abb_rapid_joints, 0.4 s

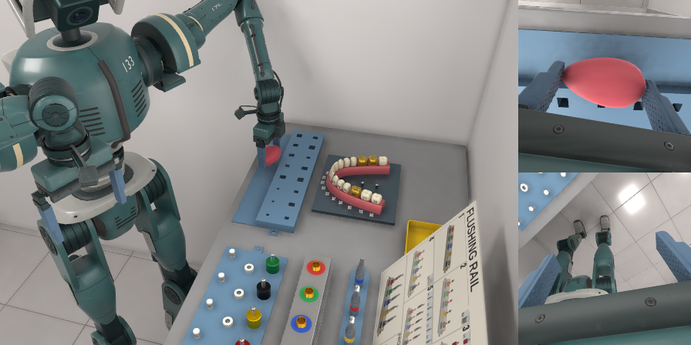R joints 126 54 -100 118 -62 98 -116, 358 -212 370, 0 0 -100, 0 -100 0, 110. L joints 47 108 -94 132 66 -48 48, 189 429 56, 1 0 -100, -27 96 0, 87. Torso joints 501. Base. Camera 982 -467 923, -54 58 -62, 74 67 -3
T_ROB_R: MoveAbsJ [126.1,54.5,-99.9,118.0,-62.4,97.7,-116.5], vmax, fine, tool0;
T_ROB_R: g_MoveTo 110.0;
T_ROB_L: MoveAbsJ [47.1,108.2,-94.0,131.8,65.5,-48.4,48.3], vmax, fine, tool0;
T_ROB_L: g_MoveTo 87.1;
Set_torso [501.3];
Set_base [0.0,0.0,0.0];

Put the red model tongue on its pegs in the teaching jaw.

T_ROB_R: MoveAbsJ [126.1,54.3,-99.9,117.9,-62.4,97.7,-116.5], vmax, fine, tool0;
T_ROB_L: MoveAbsJ [49.4,107.3,-80.4,126.9,80.8,-59.8,24.0], vmax, fine, tool0;
T_ROB_L: g_MoveTo 82.2;
